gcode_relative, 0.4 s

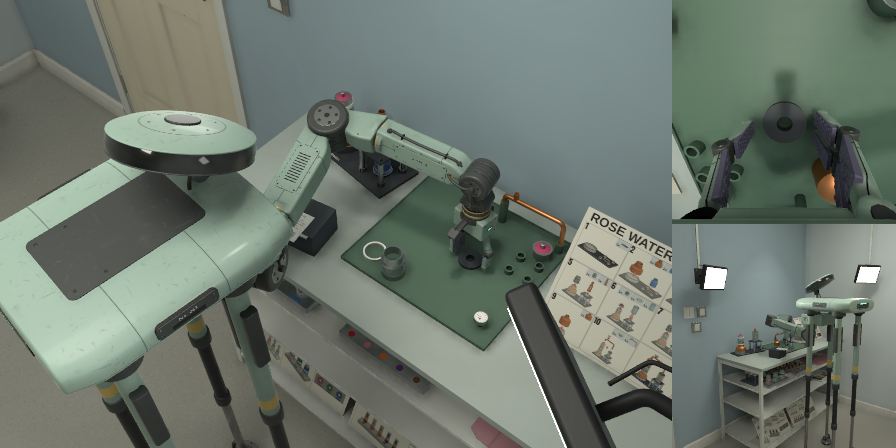R 674 -218 42, 0 0 -100, -1 100 0, 74. Base. Camera -257 -909 1442, 41 53 -75, 74 -67 -7

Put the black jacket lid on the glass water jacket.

G91 G1 X0.3 Y-0.1 Z-7.3
